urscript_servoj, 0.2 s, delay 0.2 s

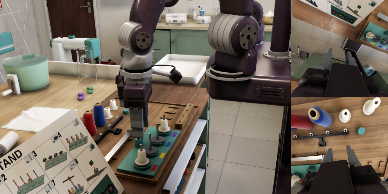R joints -12 50 36 64 1 22 7, 527 -86 113, 13 3 -99, 8 -100 -2, 46. L joints 51 0 42 111 1 27 -41, 245 411 282, 1 0 -100, 18 -98 0, 46. Torso joints 912. Base. Camera -40 1059 650, 35 -86 -38, -93 -36 -4
servoj([-0.2118, 0.8758, 0.6284, 1.1205, 0.0187, 0.3788, 0.1188]) # right
rq_move(131) # right
servoj([0.8832, -0.0058, 0.7326, 1.9341, 0.0156, 0.4737, -0.7125]) # left
rq_move(131) # left
set_torso([0.912])
set_base([0.000, 0.000, 0.0000])

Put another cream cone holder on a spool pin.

servoj([-0.1329, 1.1698, 0.4264, 0.8070, -0.0101, 0.5179, 0.0282]) # right
servoj([0.8838, -0.0061, 0.7326, 1.9346, 0.0144, 0.4741, -0.7121]) # left
set_base([0.000, 0.000, -0.0004])
